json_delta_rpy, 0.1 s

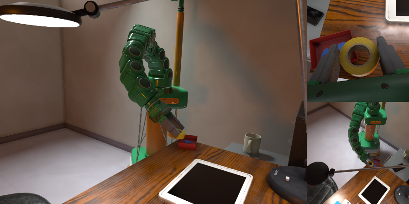R 845 -74 76, 37 65 -66, 88 -48 2, 61. Camera 1595 -291 338, -97 15 -20, 15 99 4

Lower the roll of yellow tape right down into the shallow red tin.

{"arm": {"position": {"x": -6.6, "y": 4.0, "z": -2.0}, "rotation": {"roll": -0.1, "pitch": -0.3, "yaw": 1.1}, "grip": 0.56}}
